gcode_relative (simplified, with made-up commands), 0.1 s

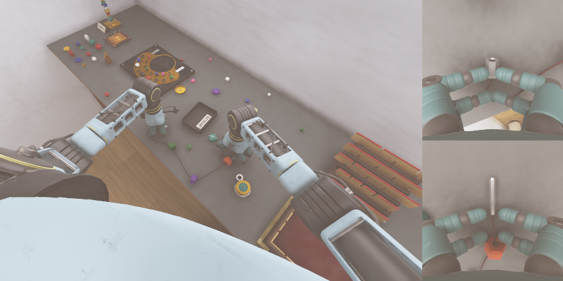R 446 72 -6, -7 1 -100, -27 -96 1, 14, tips 19 -15 109, 19 15 109, -19 15 109, -19 -15 109. L 442 385 0, -3 4 -100, -84 -54 0, 6, tips 19 10 109, 19 -12 109, -19 -6 108, -19 6 109. Base. Head 22 60. Camera 115 27 674, 46 18 -87, 37 -93 0

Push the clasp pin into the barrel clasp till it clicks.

T1 G91 G1 X0.0 Y0.0 Z0.0 A0.0 B0.0 C0.0 S14.0
T2 G91 G1 X0.1 Y0.2 Z0.6 A0.0 B0.0 C0.0 S0.0
T2 M100 (index) 0.0 1.0 0.0
